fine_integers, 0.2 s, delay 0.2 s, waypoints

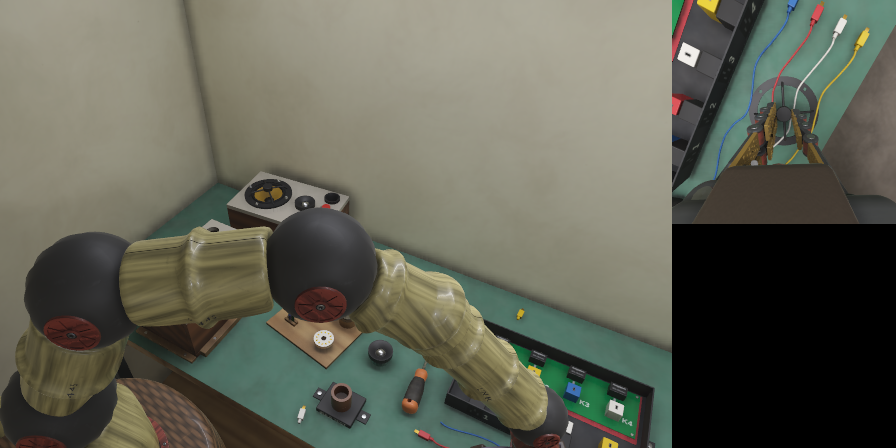R 449 -539 39, 13 -19 -97, -81 -58 1, 24. Base. Camera -30 -477 954, 61 45 -65, 59 -81 0
44894,-53860,3918,26773,-13795,3057,2406,0,0,0

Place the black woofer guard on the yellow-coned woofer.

44807,-53865,6527,26829,-13683,3108,1166,-15,-7,0
